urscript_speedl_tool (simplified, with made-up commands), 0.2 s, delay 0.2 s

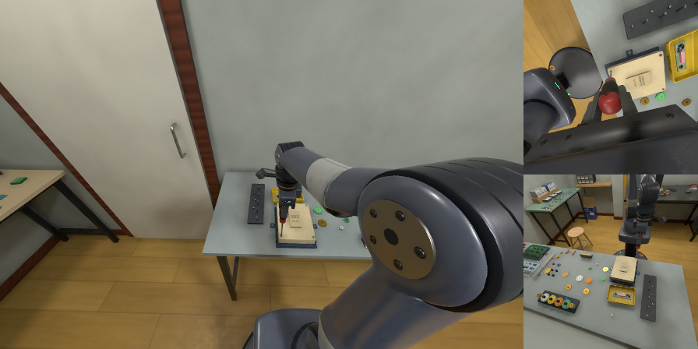R 77 478 384, 1 100 1, 6 -1 100, 31. Base. Camera 1505, 0 64 77, 100 0 0

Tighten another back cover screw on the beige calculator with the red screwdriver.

speedl(in_tool([-0.001, 0.002, 0.000, -0.01, -0.03, 2.16]), a=5)
rq_move(206)
set_base([0.000, 0.000, 0.00])
